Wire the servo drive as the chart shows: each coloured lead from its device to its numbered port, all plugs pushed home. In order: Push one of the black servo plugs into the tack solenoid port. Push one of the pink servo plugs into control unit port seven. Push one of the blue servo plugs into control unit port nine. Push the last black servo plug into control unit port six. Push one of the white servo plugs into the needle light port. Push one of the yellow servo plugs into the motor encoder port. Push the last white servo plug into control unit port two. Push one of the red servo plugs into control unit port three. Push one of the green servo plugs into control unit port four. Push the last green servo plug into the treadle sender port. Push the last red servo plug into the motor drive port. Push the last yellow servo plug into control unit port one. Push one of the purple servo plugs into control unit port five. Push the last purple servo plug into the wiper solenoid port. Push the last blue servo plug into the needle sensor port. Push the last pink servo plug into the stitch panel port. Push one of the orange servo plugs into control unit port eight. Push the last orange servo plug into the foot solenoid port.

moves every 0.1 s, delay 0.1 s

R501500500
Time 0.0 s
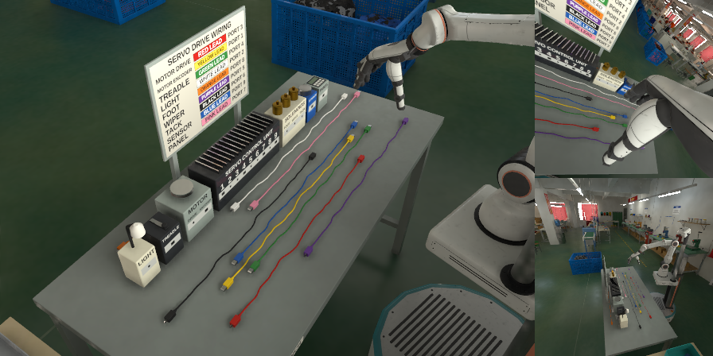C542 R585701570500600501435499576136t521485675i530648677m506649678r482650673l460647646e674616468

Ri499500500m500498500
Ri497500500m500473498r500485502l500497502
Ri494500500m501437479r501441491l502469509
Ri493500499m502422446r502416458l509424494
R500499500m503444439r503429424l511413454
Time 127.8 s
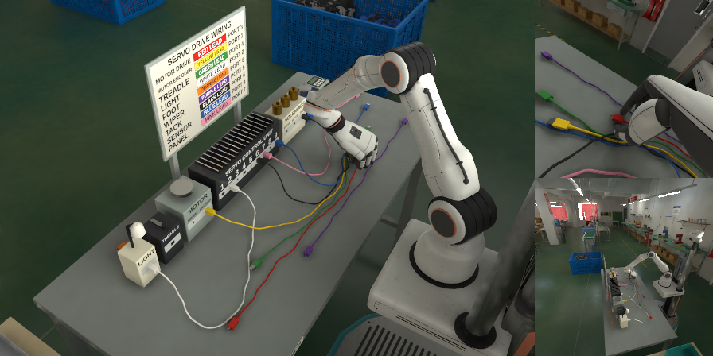C542 R578769572508597524592502461014t521541677i522591678m509561606r486557594l470555585e581640499

R501500500t501515496i502485496m500499495r500500496l501500496
R501500501t502520494i503480494
Rm500500495r499500496l501501496
Rt501508498i501493498m500500495r499500496l501501496
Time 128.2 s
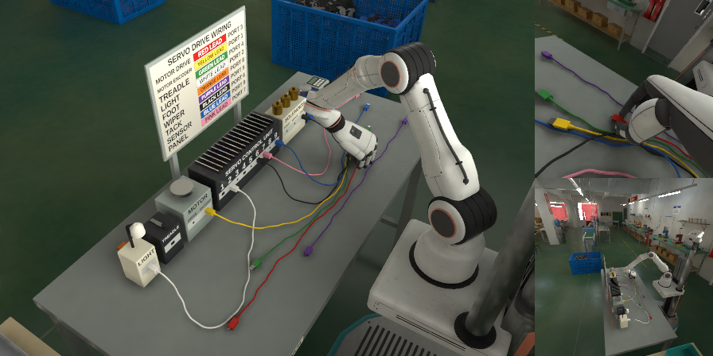C542 R578769573508597524592502461000t522550674i523582676m509561600r486557590l470556581e581640499

R501500499t500502500i500498500r500500496
Rm500500496r500501496l500501497
Rt500504499i500496499m500500496r500501496l500501497
R500500499t501507498i501494498m500500496r500501496l500501497
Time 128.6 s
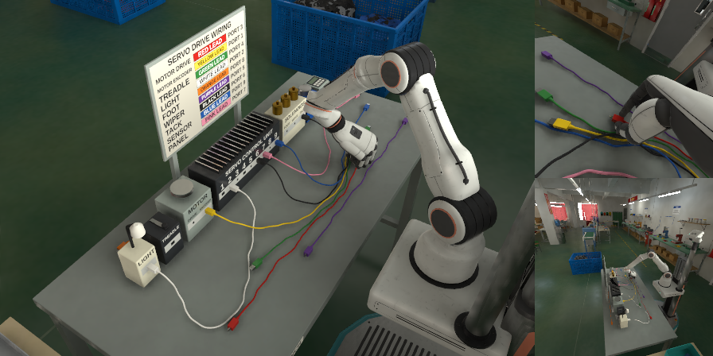C542 R578769572508597524592502461002t522549675i523582677m510561595r486558585l470557576e581640499

Rt500509498i501492498m500500496r500501496l500501497
Rt501510498i502491497m500501497l500501497
Ri501491497m500501497r499502498l500501498
Rt501511497i502489496m499502498r499502498l500501499
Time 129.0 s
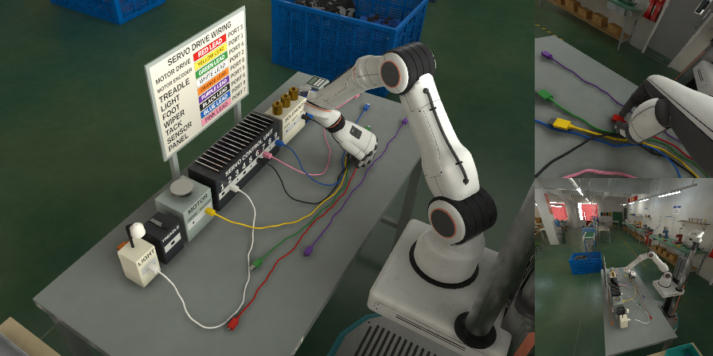C542 R578769572508597524592502461001t522550675i523582677m510562591r486559581l469559573e580640499

R502492498t501513496i502487496
R504479496t501515495i502485495r500502499
R501467493500497499500
R494460488500493499500
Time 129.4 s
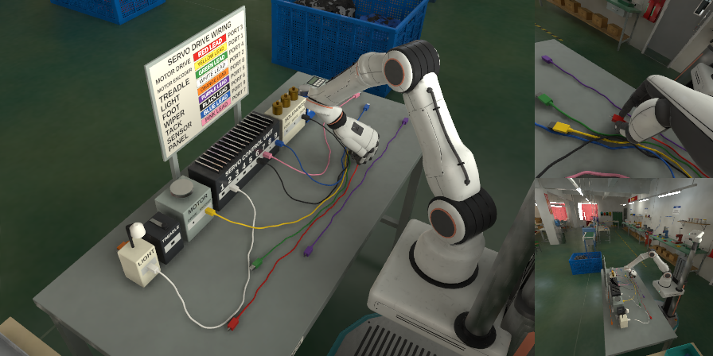C542 R579763572508597525592502461001t522550675i523582677m509563589r486561580l469559572e582638497

R484467483499489500500t501516495i503483494
R474479482499485500500
R468490481499483499500
R467493481499482499500t502517495
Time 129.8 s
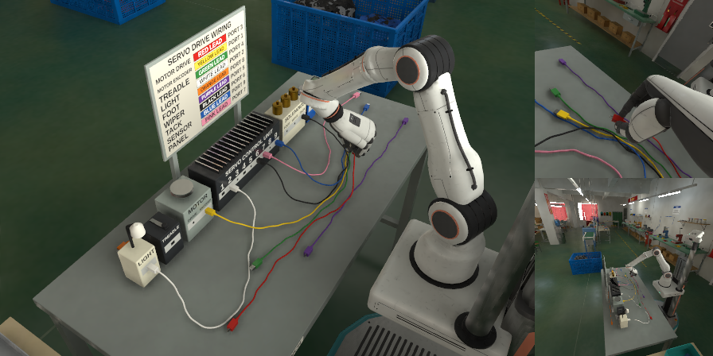C542 R571751565504597525598501479001t522550675i523582677m509563589r486561580l469559572e584629485

R467494481499482500500
R467494482500483501500
R467495481500483501500
R467494481499482501500
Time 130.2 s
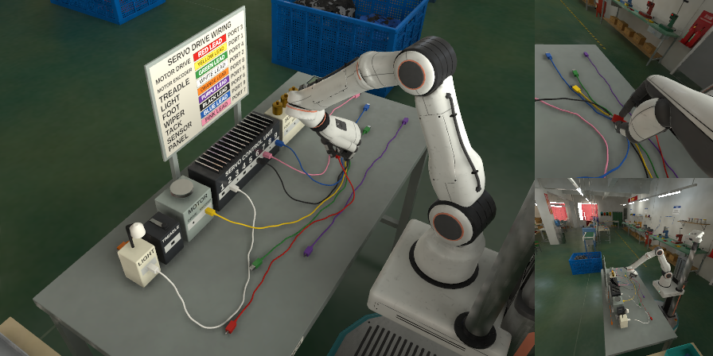C542 R554749555497597525600501509001t522551675i523582677m509563589r486561580l469559572e582626475

R466494482499482501500
R465495482500483501500
R463497482500483501500
R461498483500482501500
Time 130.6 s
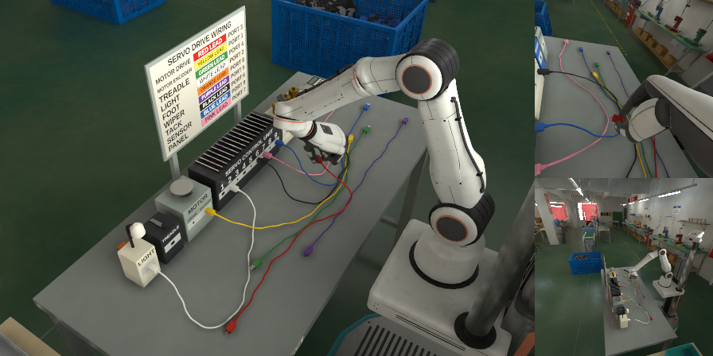C542 R539747548491597523595501532001t522551675i523582677m509563589r486561580l469559572e582624470

R460499483499482501500
R459499484500483501500
R458500484500483501500
R456500483500482501500t502513496i502486495
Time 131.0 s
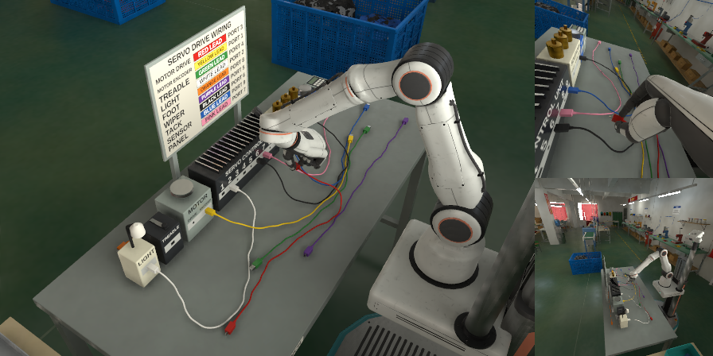C542 R521747541486597520583500556001t522551675i523582677m509563589r486561580l469559572e578624466

R455501483500482501500t502515495i503484494
R455501483500483502500t502517495i503483494
R453504485500483502500i503482494
R454510489501485502500
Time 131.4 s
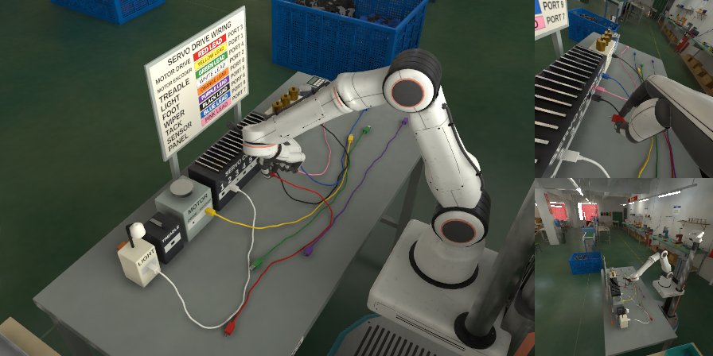C542 R501748533481597516565500576001t522551675i524582677m509563589r486561580l469559572e573626463

R463515495501489501500
R474518500500494501500
R487513503500497502500
R497505503500499502500
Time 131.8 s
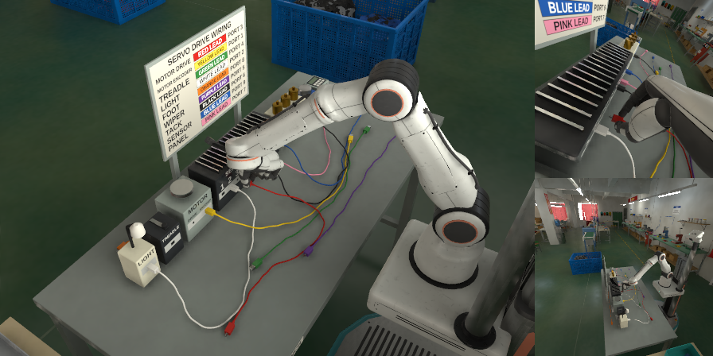C542 R485755530479597514554500584001t522550676i524582677m509563589r486561580l469559572e564632463

hold
Rt502515495i501486495
R501499500t501508497i500492497m500501499
Rt501506498i500494498
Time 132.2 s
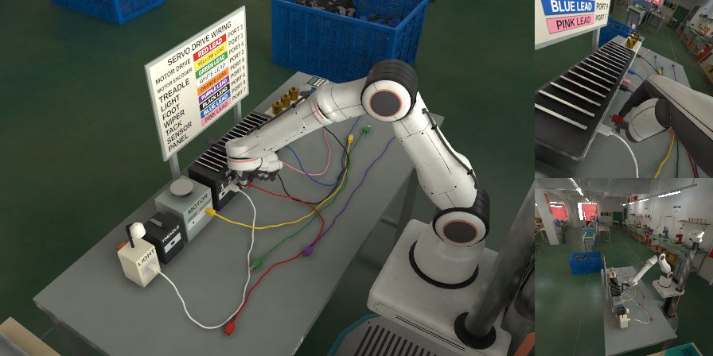C542 R485755531478596514554500584001t522550676i523582677m509564589r486561580l469559572e563632464

hold
hold
R500501503500501500500m500500501
R499501506
R497501506500501500500
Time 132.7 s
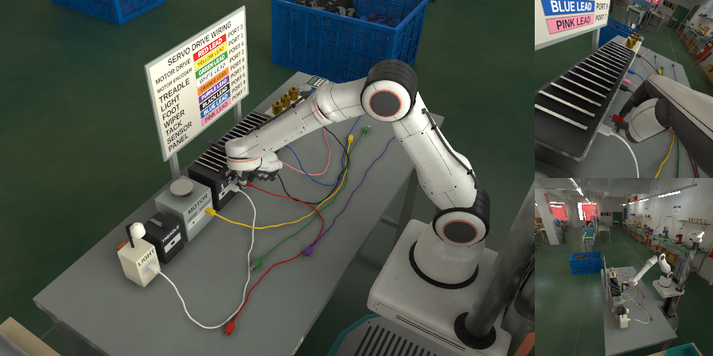C542 R485756532478597514555500584003t522550676i523582677m509564589r486561580l469559572e562633464

R496499504
R496499503
R496499503
hold
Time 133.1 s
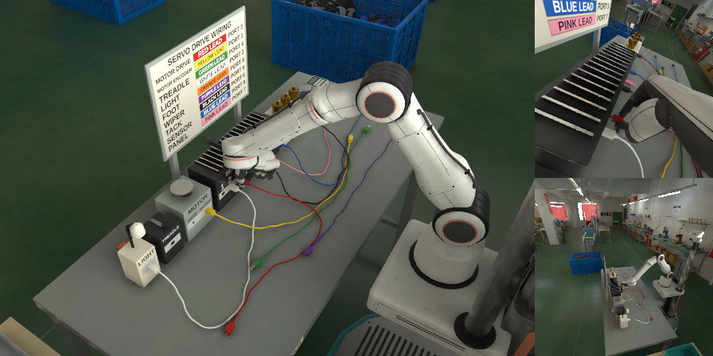C542 R483756533478597514555500583002t521550676i523582677m509564589r486561580l469559572e561635465

Rt503509498i502491497
Rt503511497i502489496
Rt503513497i502487496
Rt504517495i503482494
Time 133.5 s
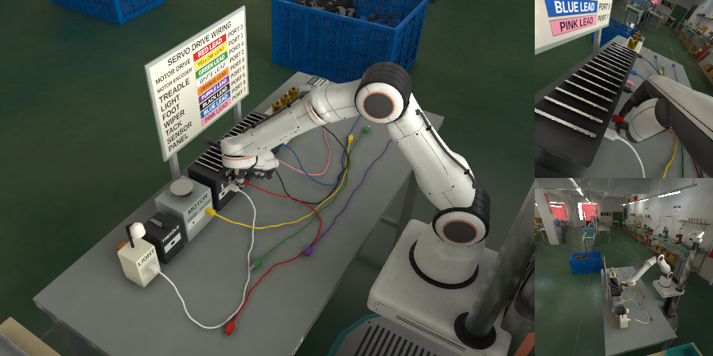C542 R482756534478597514555500583002t521550676i523582677m509564589r486561580l469559572e561635465

R498498501500503500500t505524491i504476490
R496498501499507499500t505524491i504475490
R495498501499509499500t505525491i504474490
R495499501499509499500t506525491
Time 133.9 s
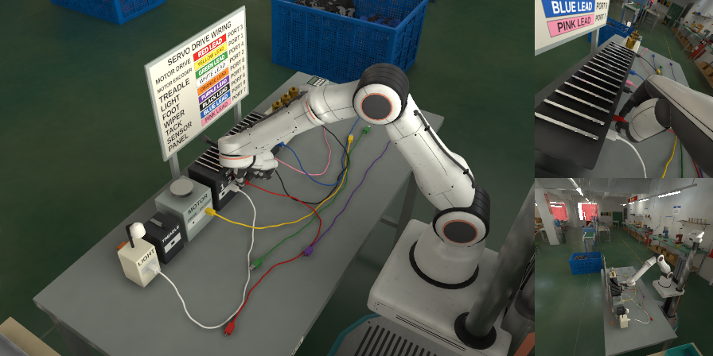C542 R482756534480597515561500579001t520551675i523582677m509564589r486561580l469559572e558637466

hold
R496499502500502500500
R496499503
R496499503
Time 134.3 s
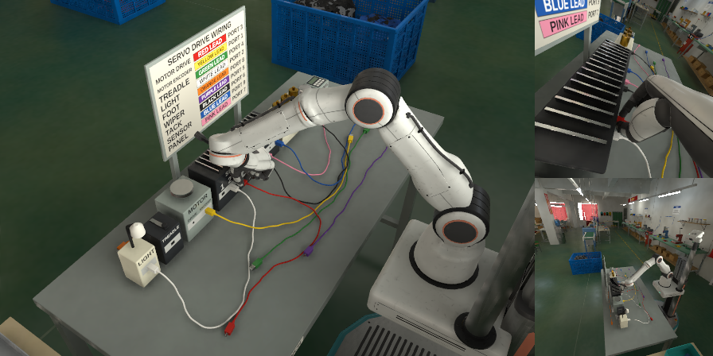C542 R481755534483597515567500575000t519552675i522582678m509564589r486561580l469559572e556639467

R495499503
R496500503
R496500503t509524491
R496499503
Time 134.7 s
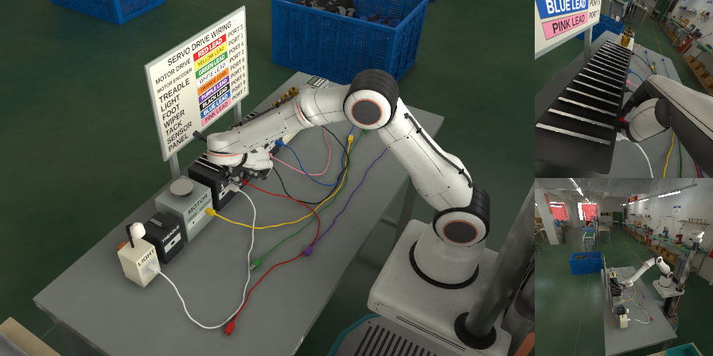C542 R480756534483597515567500575000t519552675i522582678m509564589r486561580l469559572e555640467

hold
hold
R499500502t504512496i502486495
R501500500t500499500i500499500
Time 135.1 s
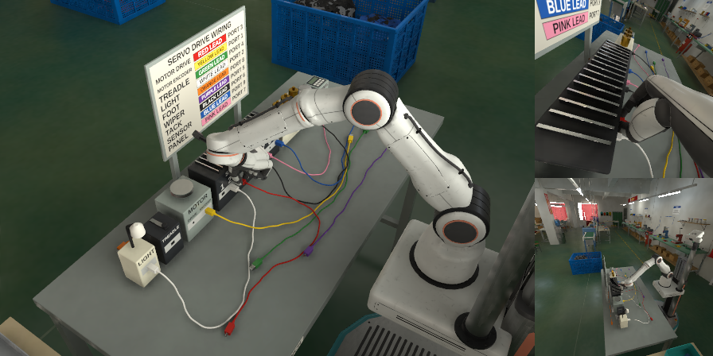C542 R480755534483597515567500574000t519552675i522582678m509564589r486561580l469559572e555640467

R502500500i500501500
R501499501t500499500i500502500
R502494501t500499500i500502500
R504488501t500498500i499503500
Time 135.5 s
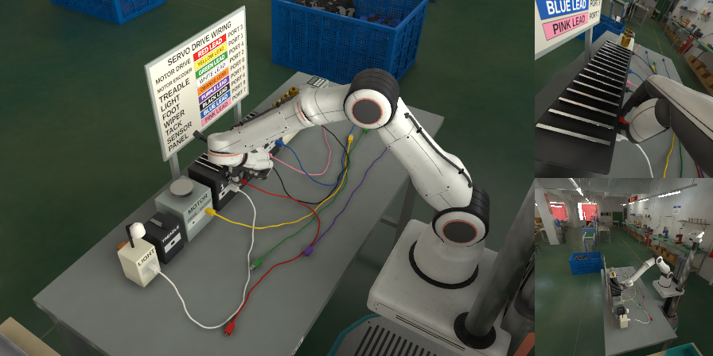C542 R480755534482597515566500575005t519549676i523585678m509565589r486561580l469559572e556639467

R509479503500502500500t502491500i499509500m500497504r500497504l501497503
R515475507499504499500t502486501i499513500m500499505r500496505l500498504
R527480516499508498500m500498510r500497509l501497508
R537487525499512497500r500499506l500500505
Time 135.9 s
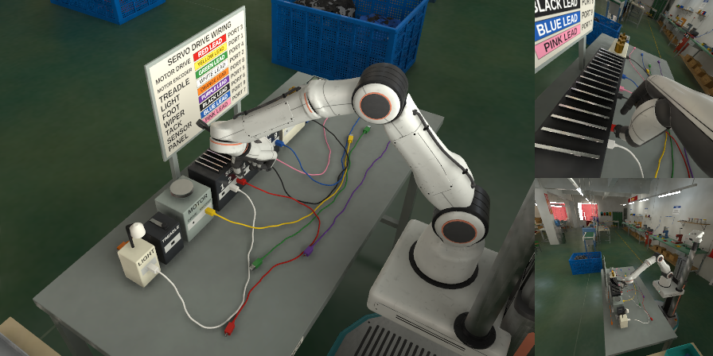C542 R487746538484597516571500570022t521537676i522597678m509562595r486557585l469557577e561635467

R543495531499515497500m500500504l501499503
R544499532500515497500t501499500m500500503r500500503l501500502
R544502532500516496500m500500503r500500503l501500502
R544502532500516496500m500500503r500500503l500500502
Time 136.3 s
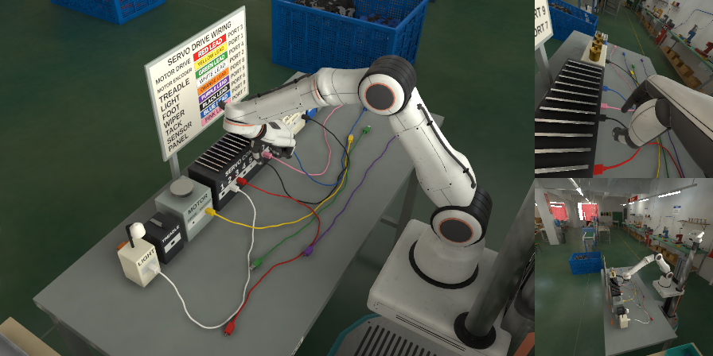C542 R506745552492598517585498553024t521535676i521599678m509561601r486557591l470556581e564635474

R543502532500516497500m500500503r500500503l500500503
R544501533500517498500m500500503
R544502532501517498500m500500503
R543502531501517498500l501499501
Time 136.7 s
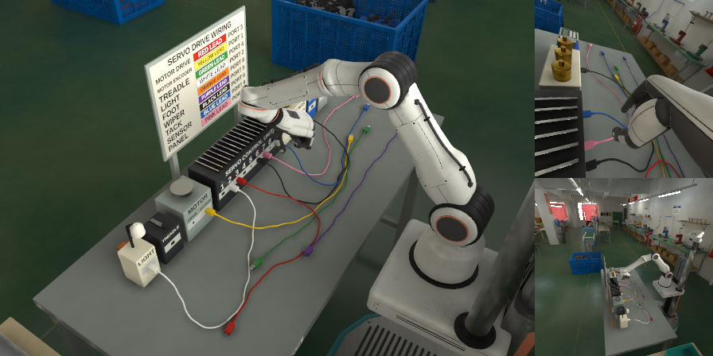C542 R522746565498598518594496533024t521535676i522599678m509561604r486557593l469556584e566637480

R544501532501517498500
R544501532501517499500
R543502532501517499500
R543502531501517499500
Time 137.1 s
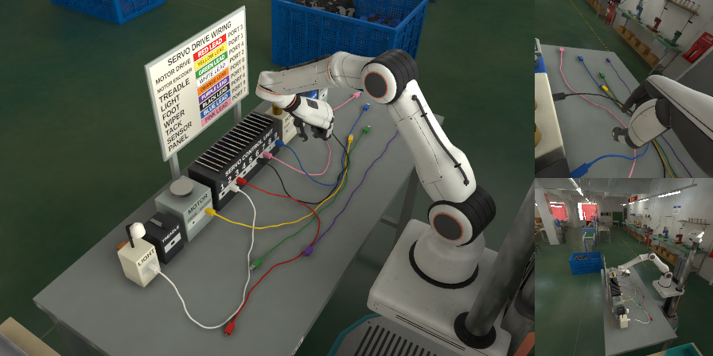C542 R542747579504598518600494508024t521535676i521599678m509561605r486557594l470555585e569640491

R543502531502517500500
R544501532503517500500
R544501532503517500500
R543501530503516501500
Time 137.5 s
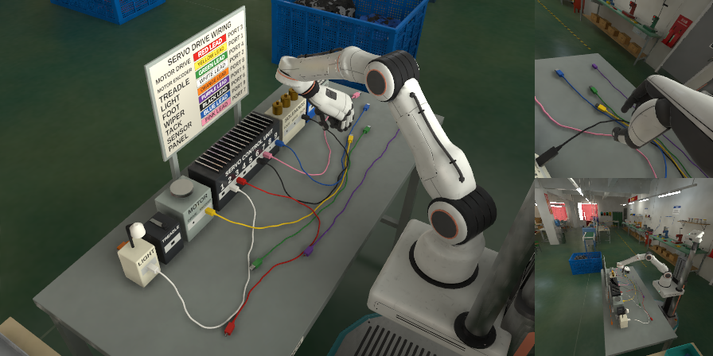C542 R561747593509598518598495482024t521535676i522599678m509561605r486557594l470555585e574647502

R543502530504516501500
R543503531504516501500
R541509529504516502500
R538516527505514502500
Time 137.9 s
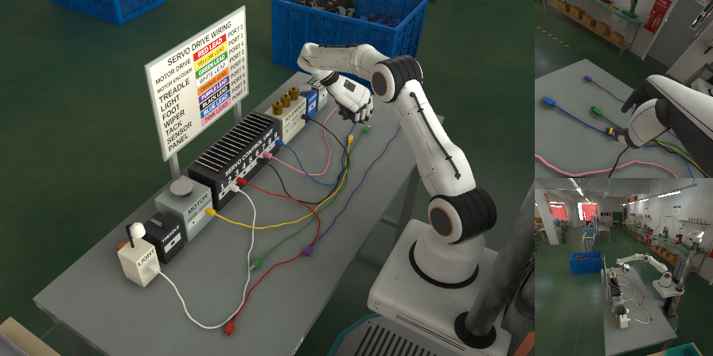C542 R582750609512597520589499455024t521535676i522599678m509561605r486557594l470555585e582659516

R525522517504509501500
R513523508503504500500
R503514502502501500500
hold
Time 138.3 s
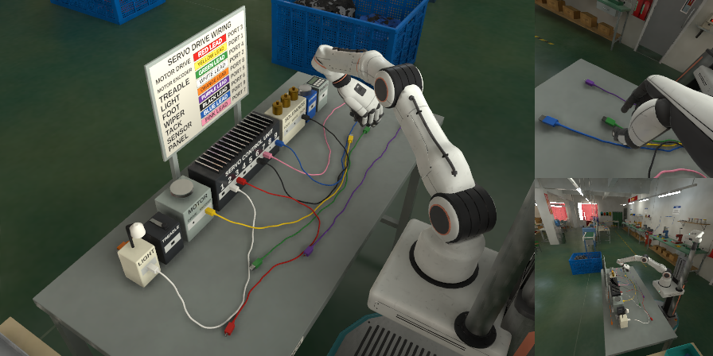C542 R589759615513597522584501446024t521535676i522599678m509561605r486557594l470555585e584666521

R500498499
hold
hold
R500499498
R501502500t500504500i500495500
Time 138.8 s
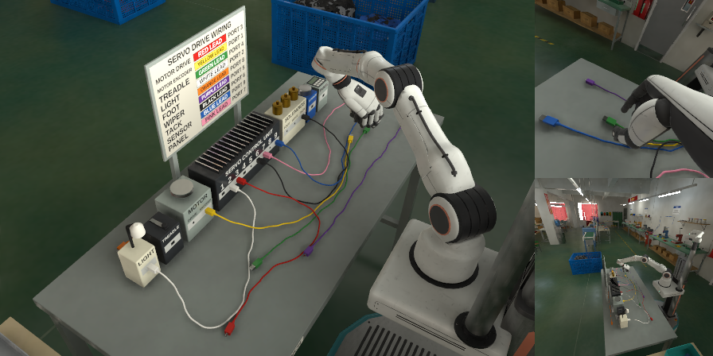C542 R589759615512597523585502447024t521535676i522599678m509561605r486557594l470555585e584666521

R503508502500501500500
R505513504500502499500t500504500i500495500
R505513504t500504500i500495500
R504512503i500495500
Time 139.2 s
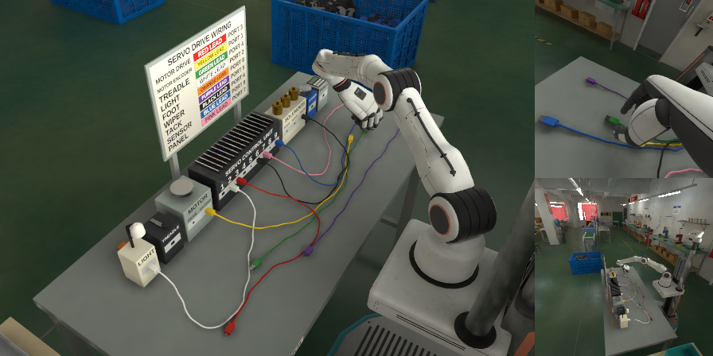C542 R590764616514597522584501445017t522539676i522593678m509561605r486557594l470555585e584671524

R502511500t500503500i500495500
R500509499t499503500i500495500
R500505499t499504500i500495500
R500502499t500504500i501495500
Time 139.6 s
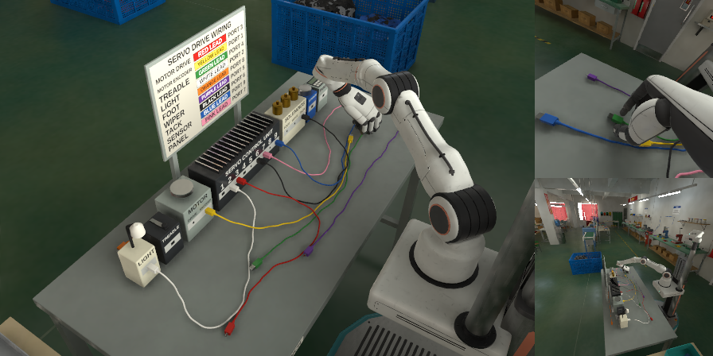C542 R591768617514596523584501445010t521543676i522587678m509561605r486557594l470555585e584673525

R500502498t500504500i500494500
R500502499t500504500i500494500
Rt500504500i500494500
Rt500504500i500498500
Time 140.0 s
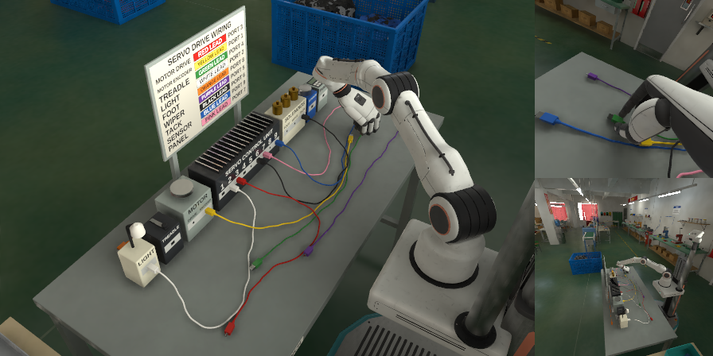C542 R591769617514596523584501445004t521547677i522582679m509561605r486557594l470555585e584673525

Rt501506498i502492497m500500499r500500499l500501499
Rt501514495i503484494m500500496r500500496l500500496
Rt502521493i504478491m500499495l501500496
R501499498i503480492m500500495r500500496l501501496
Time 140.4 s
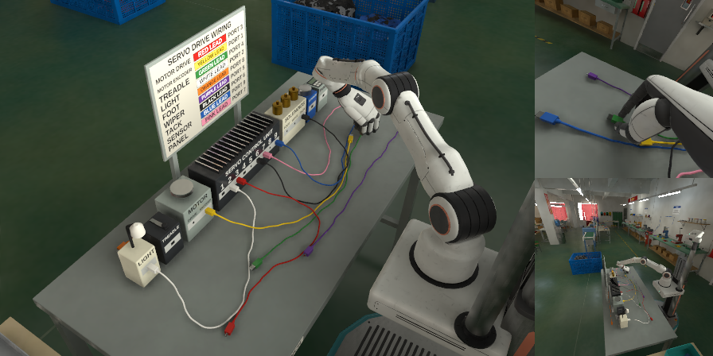C542 R591769617513596523584501445001t521548676i523580678m509561602r486557590l470555581e584673525

R504492500i503480492m500500495r500500496l501501496
R509480505499500499500t502517495i503483494m500500495r500500496
R514468510498499499500t502511497i502489497m500500496r500501496l500501497
R518460513498499499500t501510497i501490497m500500496r499501496l500501497
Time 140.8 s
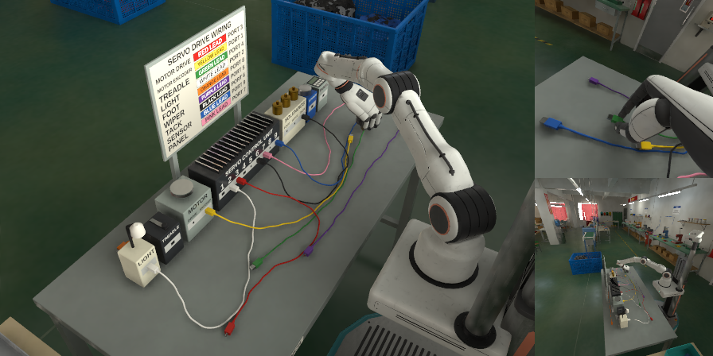C542 R593763619514597522584500446001t521548676i523580678m509561596r486557586l470556578e585673525

R521454514498499499500t501512497i501488496m500500496r499501496l500501497
R521453514499500499500t502514496i502485495m500500496r499501496l500501497
R516454512500499499500t502516495i503483494m500501496l500501497
R510454508500497499500t502518494i503481493r500502498l500501498
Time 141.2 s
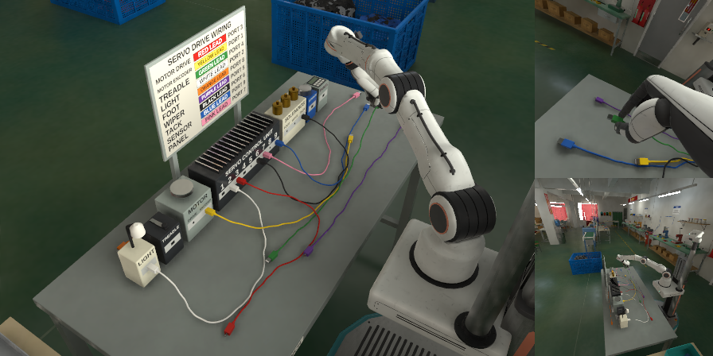C542 R602742626514597520585498447001t521548676i523580678m510562591r486558581l469558573e590674527

R494460498499494498500t503520493i504480492m500502498l500501499
R475473486497489496500r500502499
R460485478496485494500r499502499
R455491474496484494500
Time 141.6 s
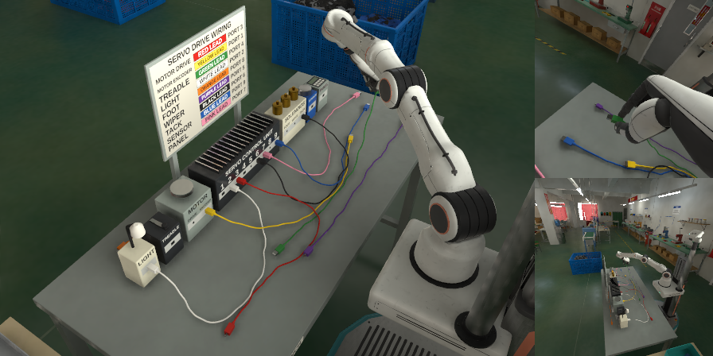C542 R594729622516597518592492461002t521549676i524579678m510564589r486560580l469559572e586664521

R454492472496483495500
R454492471497482496500
R456492472499483497500
R455493472500483498500
